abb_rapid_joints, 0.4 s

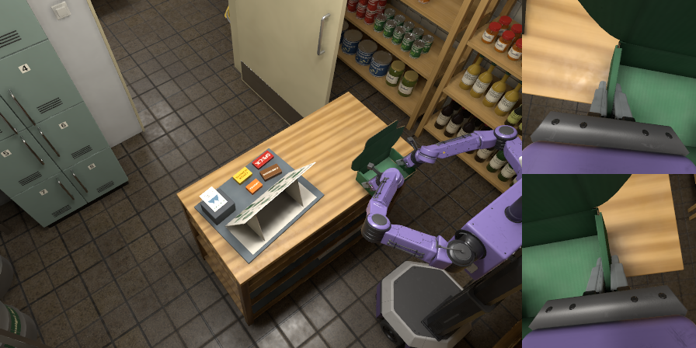R joints 77 37 87 104 23 86 48, 566 -107 898, 50 -1 -87, 2 -100 3, 12. L joints 93 37 69 105 34 76 60, 569 124 903, 50 3 -86, 2 -100 -3, 13. Torso joints 779. Base. Camera 43 1091 2583, 44 -30 -85, -58 -81 -2
T_ROB_R: MoveAbsJ [76.5,37.3,86.7,103.6,22.8,85.8,47.8], vmax, fine, tool0;
T_ROB_R: g_MoveTo 12.5;
T_ROB_L: MoveAbsJ [92.8,36.9,68.8,104.6,34.1,75.6,59.6], vmax, fine, tool0;
T_ROB_L: g_MoveTo 12.9;
Set_torso [778.7];
Set_base [0.0,0.0,0.0];

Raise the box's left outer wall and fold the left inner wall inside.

T_ROB_R: MoveAbsJ [77.1,33.6,86.7,97.0,24.2,84.7,44.7], vmax, fine, tool0;
T_ROB_R: g_MoveTo 0.0;
T_ROB_L: MoveAbsJ [92.0,33.9,68.9,97.8,36.3,74.2,56.2], vmax, fine, tool0;
T_ROB_L: g_MoveTo 6.2;
